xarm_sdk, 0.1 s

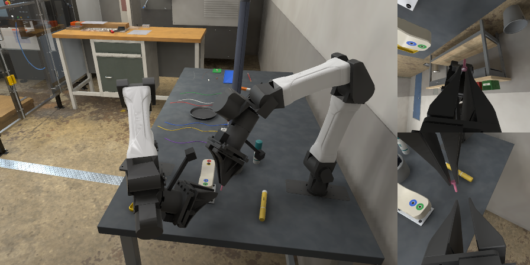R 287 -23 132, -44 75 -50, 76 60 23, 17. L 249 3 144, 54 -41 -74, 75 63 20, 9. Camera 832 52 643, -84 -17 -51, -20 98 0
right.set_servo_cartesian([286.9, -22.6, 131.8, 155.4, -56.6, 149.2])
right.set_gripper_position(190)
left.set_servo_cartesian([249.2, 3.3, 144.3, 164.7, 40.1, 119.9])
left.set_gripper_position(99)

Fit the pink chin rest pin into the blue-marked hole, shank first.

right.set_servo_cartesian([312.2, -35.3, 140.8, 152.0, -54.1, 149.6])
left.set_servo_cartesian([245.6, -9.7, 144.3, 166.8, 34.9, 118.8])
left.set_gripper_position(0)
